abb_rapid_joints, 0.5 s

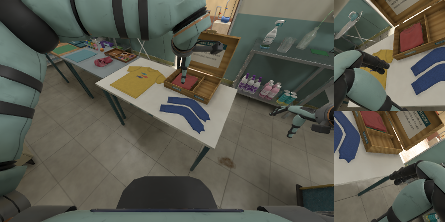R joints 3 146 -40 131 54 2 75, 320 -442 1131, 0 0 -100, 100 0 0, 81, tips 13 -10 103, 18 89 104, 3 90 105. L joints 116 32 -81 93 -131 99 -123, 463 -58 1261, 0 0 -100, -100 0 0, 81, tips 13 10 103, 18 -89 104, 3 -89 105. Torso joints 366. Base. Head 0 49. Camera 82 -2 1493, 64 0 -77, 0 -100 0
T_ROB_R: MoveAbsJ [3.2,145.9,-40.3,131.3,53.9,1.5,75.3], vmax, fine, tool0;
T_ROB_R: g_MoveTo 80.6;
T_ROB_R: Set_thumb [12.6,-10.3,103.3];
T_ROB_R: Set_index [17.8,89.0,104.3];
T_ROB_R: Set_middle [3.4,89.6,105.3];
T_ROB_L: MoveAbsJ [115.6,31.6,-81.5,92.8,-130.7,99.0,-122.9], vmax, fine, tool0;
T_ROB_L: g_MoveTo 80.6;
T_ROB_L: Set_thumb [12.7,10.3,103.3];
T_ROB_L: Set_index [17.8,-89.0,104.3];
T_ROB_L: Set_middle [3.4,-89.5,105.3];
Set_torso [366.1];
Set_base [0.0,0.0,0.0];
Set_head [0.0,48.7];

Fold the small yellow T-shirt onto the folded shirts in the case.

T_ROB_R: MoveAbsJ [3.0,145.9,-40.1,131.1,53.9,1.6,75.3], vmax, fine, tool0;
T_ROB_L: MoveAbsJ [115.6,31.5,-81.5,92.6,-130.7,99.0,-122.9], vmax, fine, tool0;
Set_base [74.1,142.2,-6.7];
Set_head [0.2,48.6];
